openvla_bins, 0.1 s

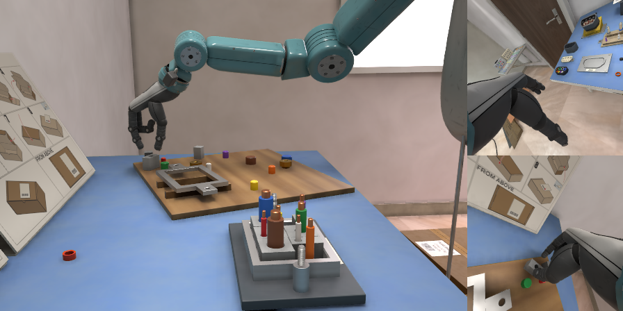R -184 -26 986, 2 97 23, -91 -8 40, 17, tips 15 25 125, 15 69 126, 6 44 74. L 442 10 7, 1 97 23, 49 -21 85, 96, tips 15 12 123, 21 -106 124, 4 -106 125. Base. Camera 267, -2 -97 -23

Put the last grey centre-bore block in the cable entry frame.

128 131 129 128 129 128 45 128 128 128 128 128 128 128 128 128 128 128 128 128 128 128 255 128 128 128 128 128 128 128 128 128 128 128 128
